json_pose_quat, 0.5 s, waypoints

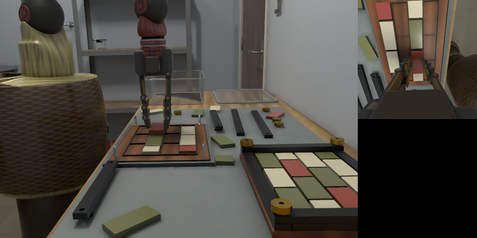R 310 -326 63, 0 -1 -100, -95 31 -1, 35. Camera 140 -1132 268, 26 93 -24, 96 -28 -3
{"arm": {"position": [0.310, -0.326, 0.063], "rotation": [0.000, 0.588, -0.809, 0.003], "gripper": 0.035}}

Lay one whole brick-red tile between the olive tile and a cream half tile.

{"arm": {"position": [0.309, -0.326, 0.052], "gripper": 0.022}}
